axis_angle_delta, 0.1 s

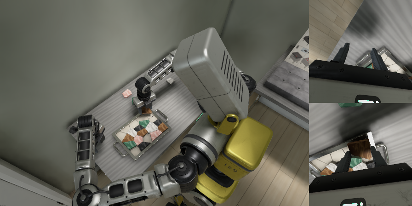R 420 -23 866, 0 -1 -100, -32 -95 1, 53. L 460 280 883, -1 0 -100, 32 -95 0, 59. Base. Camera 16 412 1766, 35 -46 -82, -79 -62 0

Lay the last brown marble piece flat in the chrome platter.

right position: -0.4 3.0 -0.8; rotation: 0.05 0.02 1.00 9.5; gripper: 4.3
left position: 0.0 0.0 0.0
